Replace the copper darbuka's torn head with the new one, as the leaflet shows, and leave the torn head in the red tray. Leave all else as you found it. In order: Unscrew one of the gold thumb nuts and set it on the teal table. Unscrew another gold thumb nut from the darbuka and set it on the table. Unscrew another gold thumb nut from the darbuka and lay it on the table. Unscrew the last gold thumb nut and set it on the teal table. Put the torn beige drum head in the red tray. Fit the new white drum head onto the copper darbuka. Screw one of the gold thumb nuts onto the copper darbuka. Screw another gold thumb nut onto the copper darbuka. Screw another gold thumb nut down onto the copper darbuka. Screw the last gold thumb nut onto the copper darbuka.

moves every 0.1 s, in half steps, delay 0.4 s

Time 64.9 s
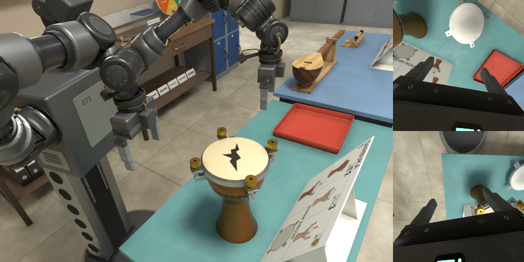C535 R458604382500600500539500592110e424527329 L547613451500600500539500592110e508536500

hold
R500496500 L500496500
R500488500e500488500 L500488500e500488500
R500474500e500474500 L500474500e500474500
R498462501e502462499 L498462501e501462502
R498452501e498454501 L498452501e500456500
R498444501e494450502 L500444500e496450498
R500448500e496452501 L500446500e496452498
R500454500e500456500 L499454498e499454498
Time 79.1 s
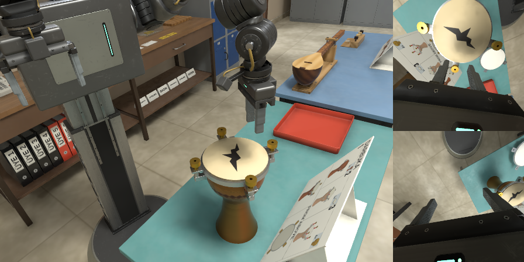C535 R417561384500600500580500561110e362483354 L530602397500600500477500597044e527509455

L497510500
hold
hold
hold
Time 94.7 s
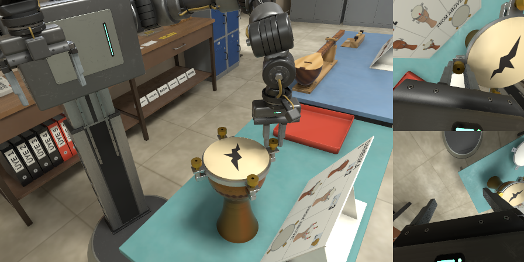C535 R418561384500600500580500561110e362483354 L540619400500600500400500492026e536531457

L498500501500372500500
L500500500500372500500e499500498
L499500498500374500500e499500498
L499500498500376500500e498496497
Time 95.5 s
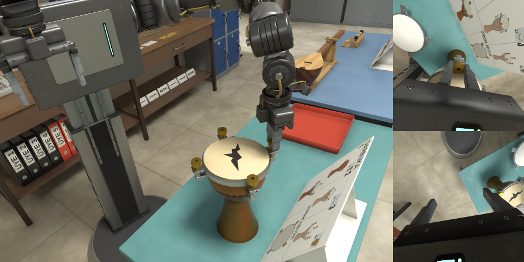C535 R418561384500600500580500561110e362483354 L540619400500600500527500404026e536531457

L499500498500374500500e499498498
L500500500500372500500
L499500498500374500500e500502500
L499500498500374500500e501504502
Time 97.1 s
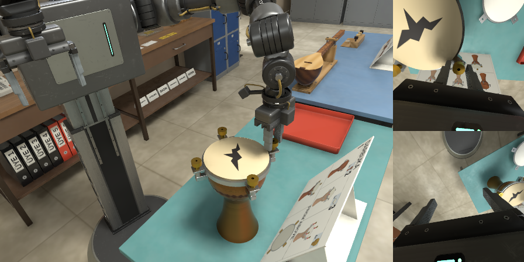C535 R418561384500600500580500561110e362483354 L540620399500600500576500565036e536532457

L500500500500628500500e495488496
L500500500500626500500e500500500
L500500500500626500500e501502502
L500498500500626500500e501502502
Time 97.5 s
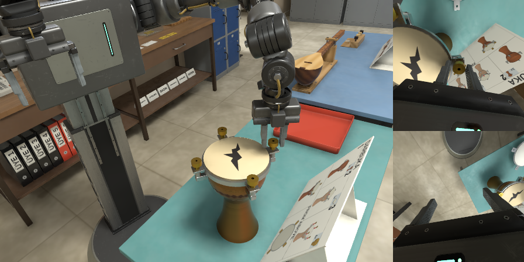C535 R418561384500600500580500561110e362483354 L540620399500600500600500495036e534527456

L498500501500626500500
L500500500500626500500e499500498
L500500500500626500500e501502502
L500500500500626500500
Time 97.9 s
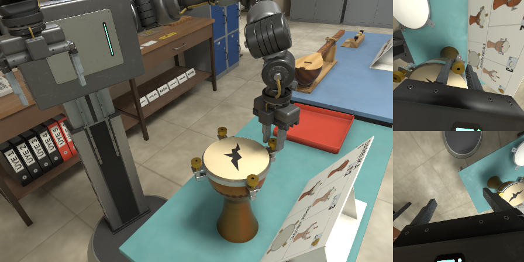C535 R418561384500600500580500561110e362483354 L540619399500600500560500420036e534526456

L500500500500626500500e501502502
L500498500499626498500
L500500500500626500500e501502502
L498498501500626500500e501500502
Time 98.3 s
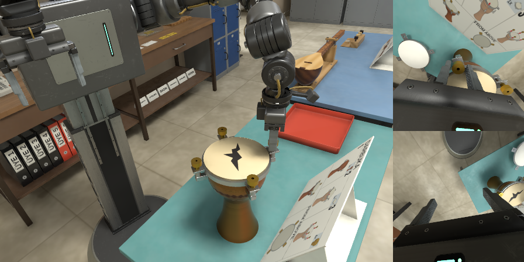C535 R418561384500600500580500561110e362483354 L540620399500600500465500406036e534526456

L498500501500626500500
L500500500500626500500e501500502
L500500500500626500500
L500500500500626500500e502504503
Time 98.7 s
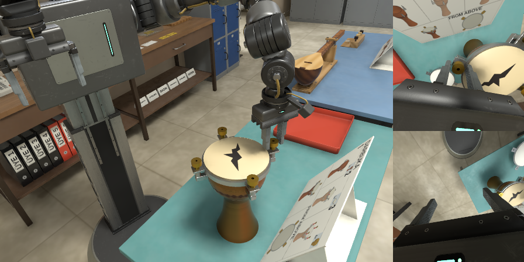C535 R418561384500600500580500561110e362483354 L540620399500600500405500468036e534525456

L500500500500626500500e502506503
L500500500500626500500
L500498500500600500500
L500498500500554500500
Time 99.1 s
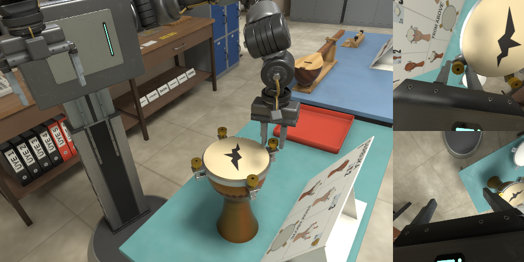C535 R418561384500600500580500561110e362483354 L540620400500600500415500553036e534525456

hold
hold
hold
L500500500500498500485
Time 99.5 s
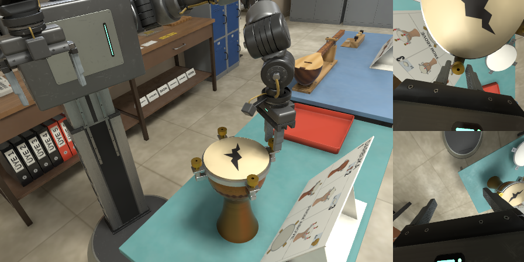C535 R418561384500600500580500561110e362483354 L540620400500600500471500596036e533524456

hold
hold
hold
L498500501500474500500
L498500501500428500500
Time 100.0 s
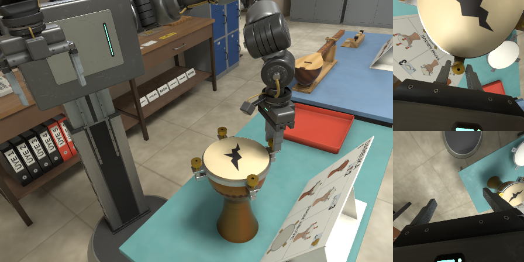C535 R418561384500600500580500561110e362483354 L540619399500600500477500597035e533524456

L498500501500390500500
L498500501500376500500
L498500501500372500500
L498500501500372500500
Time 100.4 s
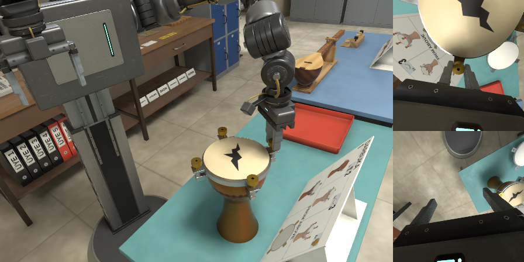C535 R418561384500600500580500561110e362483354 L540619399500600500476500597027e533524456

L498500501500372500500e503510500
L499500498500374500500e499498498
L497500500500374500500e499498498
L497500500500374500500e500502500
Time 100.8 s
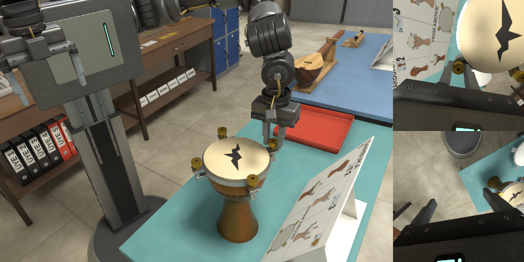C535 R418561384500600500580500561110e362483354 L540619399500600500411500546027e535529457

L497500500498374501500e501502502
L497500500498372501500e500498500
L497500500500374500500e500500500
L497500500500376500500e500500500
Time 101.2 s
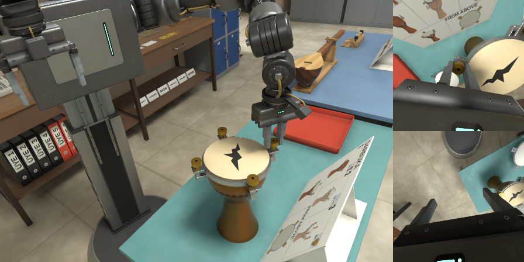C535 R418561384500600500580500561110e362483354 L541619400500600500409500459027e535530457

L497500500500374500500e501502502
L497500500500374500500e500500500
L499500498500374500500e499500498
L498500497500374500500e499500498
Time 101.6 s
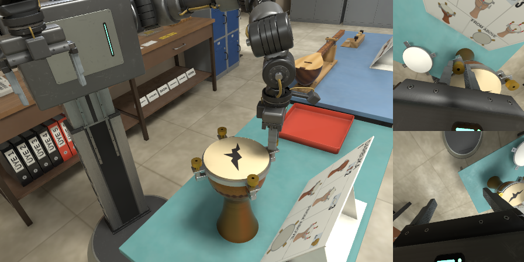C535 R418561384500600500580500561110e362483354 L541619400500600500473500404027e535530457

L498500497499374498500e500500500
L498500497499374498500e501502502
L497500500498374501500e501500502
L497500500498374501500e502502503
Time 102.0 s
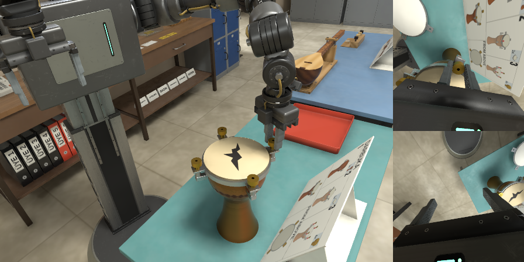C535 R418561384500600500580500561110e362483354 L541619400500600500548500412027e535530457

L497500500500374500500e500500500
L499500498500374500500e501504502
L499500498500400500510
L499500498500446500508
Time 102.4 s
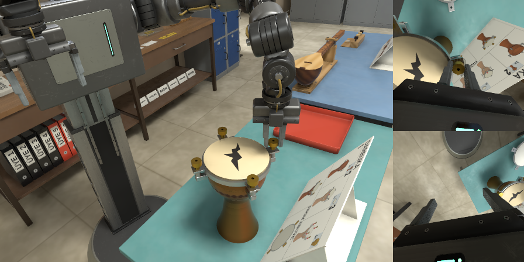C535 R418561384500600500580500561110e362483354 L541619400500600500600500493027e536530457

hold
hold
L501498502500528500500
L500498503500574500500
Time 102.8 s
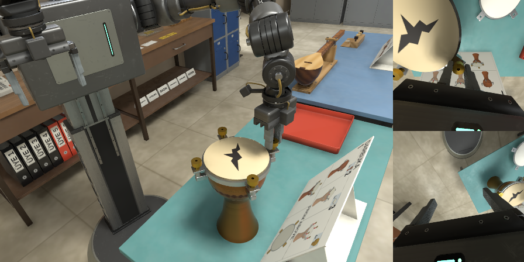C535 R418561384500600500580500561110e362483354 L540619400500600500577500564027e536531457

L498500501500612500500e494476499
L499500498500624500500
L499500498500626500500
L500500500500626500500
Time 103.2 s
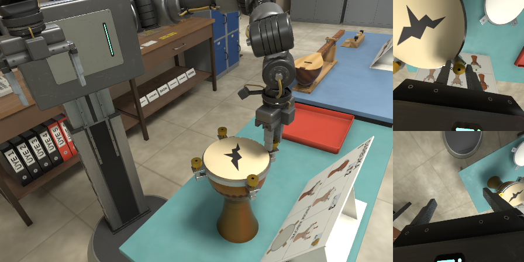C535 R418561384500600500580500561110e362483354 L540619399500600500572500569035e536532457

L501500502500628500500
L501498502500626500500e498492501
L498498501500624500500
L500500500500624500500e501504502
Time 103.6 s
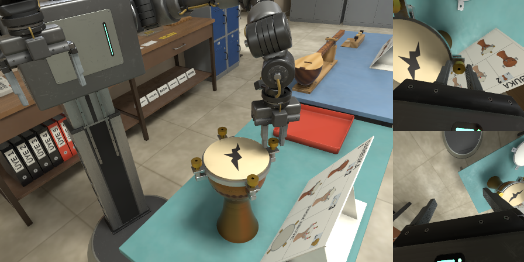C535 R418561384500600500580500561110e362483354 L540619399500600500600500496035e534527456

L500500500500626500500
L500500500500626500500e501502502
L500498500500626500500e503506500
L500500500500626500500
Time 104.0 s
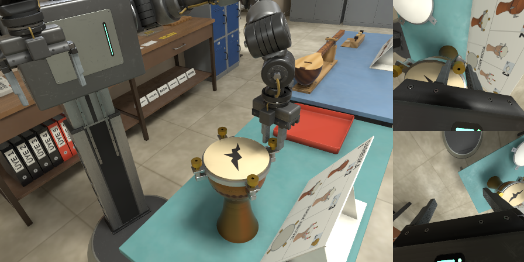C535 R418561384500600500580500561110e362483354 L540619400500600500559500420035e534525456

L500500500500626500500e500502500
L500500500500628500500
L500500500500626500500e501502502
L500498500499626498500e502500503
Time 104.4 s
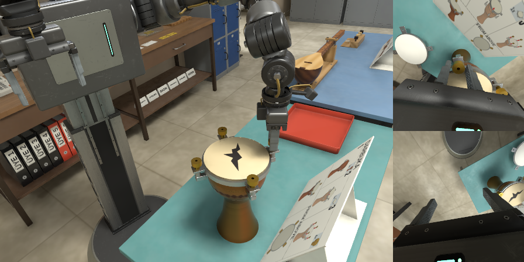C535 R418561384500600500580500561110e362483354 L540619399500600500486500401035e534526456

L500500500500626500500
L500500500500626500500e500500500
L500500500500626500500
L498500501500626500500e502502503
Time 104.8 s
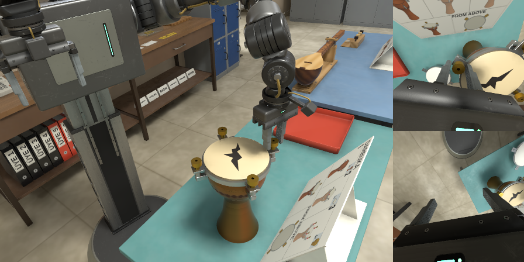C535 R418561384500600500580500561110e362483354 L540619399500600500409500457035e533525456

L498500501500628500500e502502503
L500500500500626500500e501502502
L500500500500598500500
L500498500500552500500
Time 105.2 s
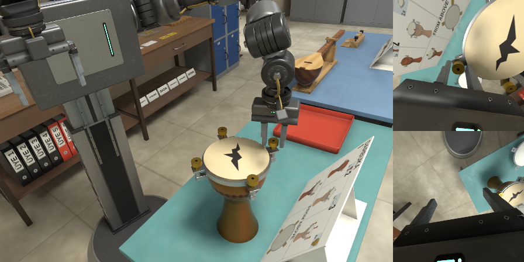C535 R418561384500600500580500561110e362483354 L540619399500600500405500533035e534525456

hold
L500500500
hold
L500500500500498500486
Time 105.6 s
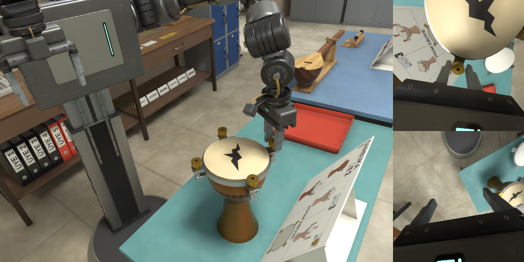C535 R418561384500600500580500561110e362483354 L540619400500600500465500594035e534525456

L500500500
hold
hold
hold
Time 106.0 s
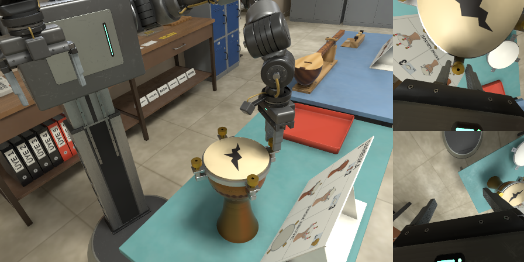C535 R418561384500600500580500561110e362483354 L540619399500600500477500597035e533524456

hold
L500500500500492500493
L500500500500452500504
L500500500500406500500
L500500500500380500500
L498500501500376500500
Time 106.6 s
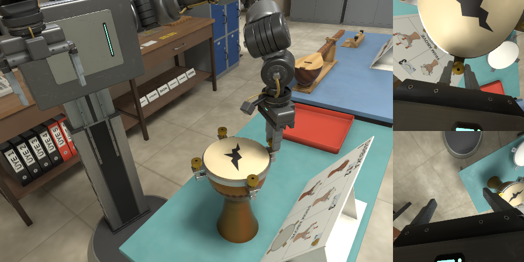C535 R418561384500600500580500561110e362483354 L540619399500600500477500597027e533524456

L498500501500374500500
L498500501500374500500e504512502
L498500501500372500500e501504502
L498500501500374500500e499498498
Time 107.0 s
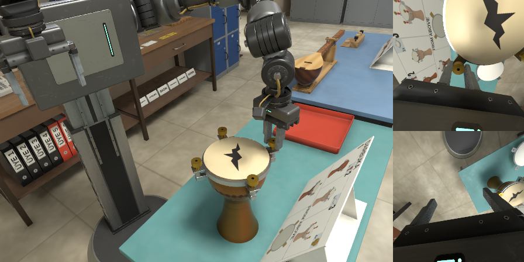C535 R418561384500600500580500561110e362483354 L540619399500600500430500572027e535527457

L497500500500374500500e499500498
L497500500500374500500e499498498
L497500500498374501500e501500502
L497500500500374500500e500500500
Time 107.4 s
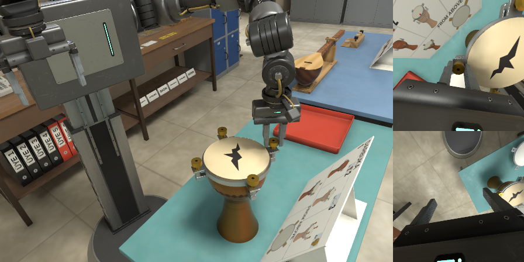C535 R418561384500600500580500561110e362483354 L541619399500600500400500492027e536530457

L497500500500372500500e499498498
L497500500500372500500
L497500500500374500500e500500500
L497500500500376500500e500502500
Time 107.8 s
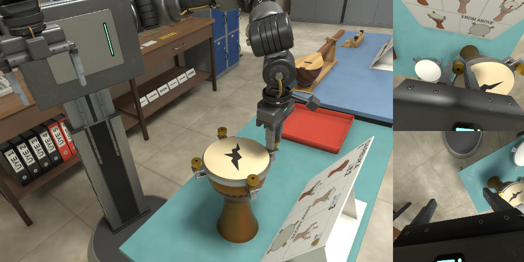C535 R418561384500600500580500561110e362483354 L541619400500600500443500418027e535530457

L496500498500374500500e498494501
L496500498498374501500
L496500498500374500500e500500500
L499500498500374500500e500498500
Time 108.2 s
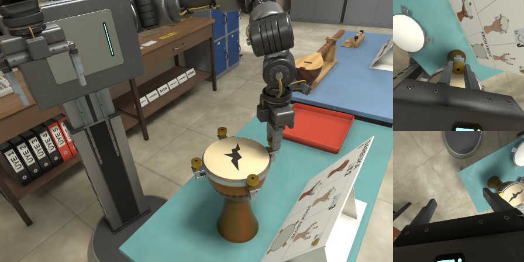C535 R418561384500600500580500561110e362483354 L541619400500600500528500404027e536531457

L498500497500372500500e500494503
L499500498500374500500e501504502
L499500498498376501500e501500502
L499500498498382501500
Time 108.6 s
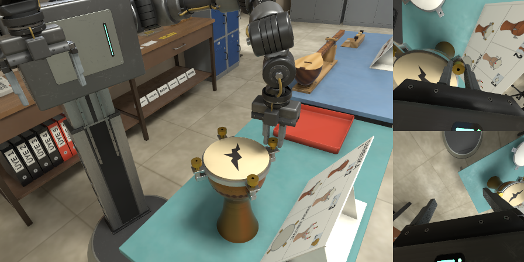C535 R418561384500600500580500561110e362483354 L541619400500600500592500460027e536531457

L499498498499422498500
L499496498500468500500
L499494498
L499492498
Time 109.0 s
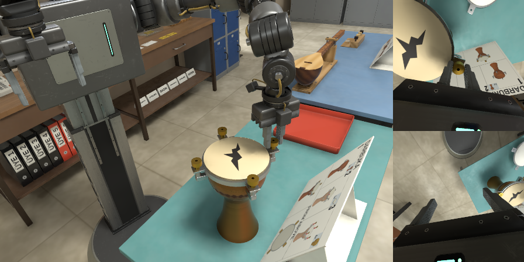C535 R418561384500600500580500561110e362483354 L540619400500600500589500546027e536531457

L499488498
L500486500
hold
L500496500
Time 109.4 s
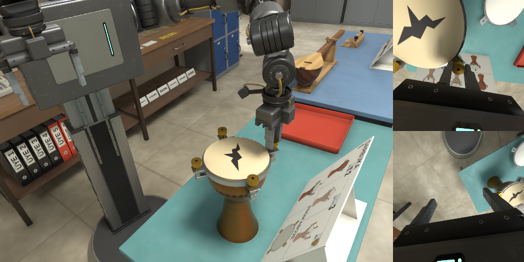C535 R418561384500600500580500561110e362483354 L540619400500600500568500574027e536532457

hold
hold
L500480500e494472502
L501458504499502498500e492454506
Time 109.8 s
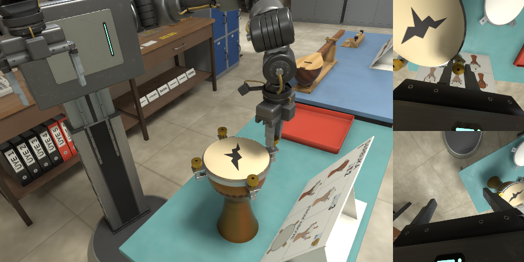C535 R418561384500600500580500561110e362483354 L540617399500600500568500573027e536530458

L506446518499514498500e498450521
L513454538500528500500
L525472564500548500500
L534494584503564500500
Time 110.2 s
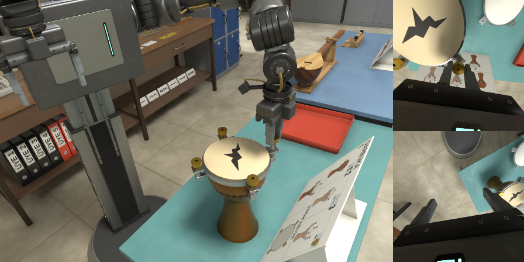C535 R418561384500600500580500561110e362483354 L541614399500600500568500573027e536529458

L537524587503580500500
L533550578500586500500
L523578562500592500500
L518594551500596500500
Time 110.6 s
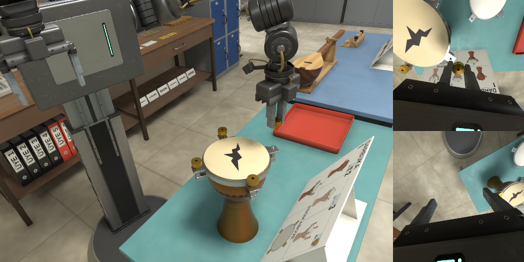C535 R417561384500600500580500561110e362483354 L544607408500600499584500554027e537521465

L513608538500596500500e520570520
L514618532500596500500e518582514
L512624526500594500500e513586508
L509626523499594498500e506580498
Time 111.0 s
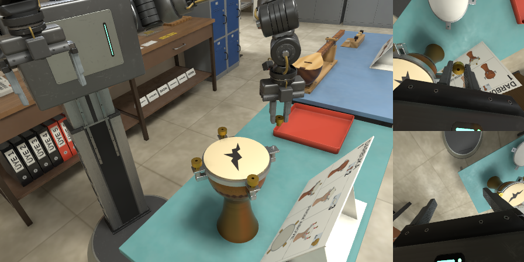C535 R418561384500600500580500561110e362483354 L550616422500600500600500505027e543524479

L507624520499590498500e501582494
L506624518499590498500e497584492
L505626516499584498500e493592490
L507620512499572498500
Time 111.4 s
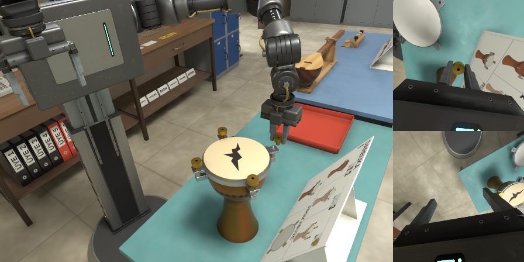C535 R418561384500600500580500561110e362483354 L552639429499600500581501441027e546539481

L504614512500548500500
L502598503499524498500
L500572500499508498500
L499550498
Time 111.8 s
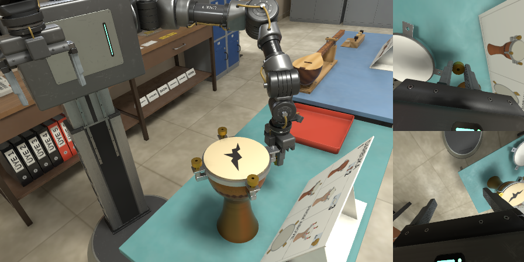C535 R418561384500600500580500561110e362483354 L554668433500600500526501403027e545556479

L499534498
L500526500e490530500
L500514500
hold
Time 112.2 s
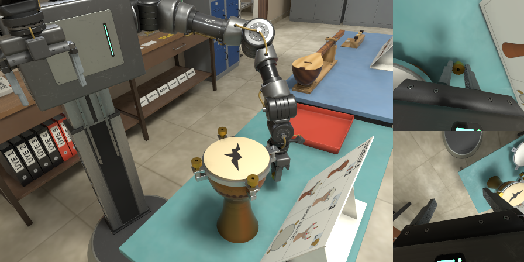C535 R418561384500600500580500561110e362483354 L555686434500600500509500400027e542570475

hold
hold
hold
L500500500500500500517
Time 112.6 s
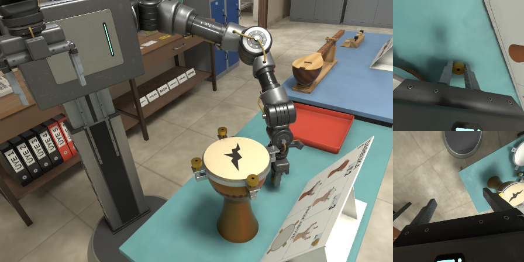C535 R418561384500600500580500561110e362483354 L554691434500600500510500400027e540576474

hold
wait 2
L500496500
L500476500
L500452500
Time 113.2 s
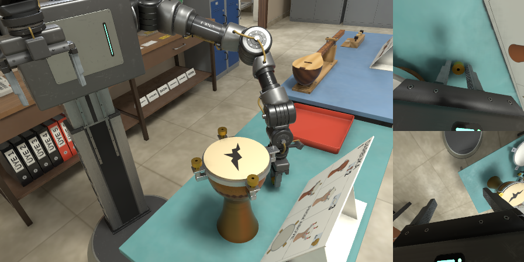C535 R418561384500600500580500561110e362483354 L554691434500600500510500400042e540576474

L500418500498506501500
L500394500500518500500
L502376499500540500500
L500368500501564502500e518394521
